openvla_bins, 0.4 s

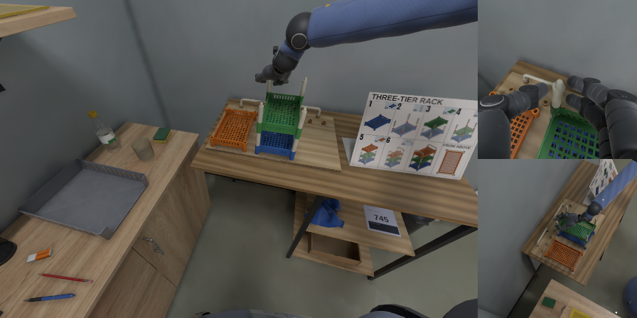R 141 -357 875, -3 -16 99, 100 -6 2, 26, tips 0 -25 176, 15 23 178, -15 24 178. Base. Camera 629, 0 -69 -72

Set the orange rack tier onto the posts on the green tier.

128 122 122 128 128 128 48 128 128 128 128 128 129 128 128 128 128 128 128
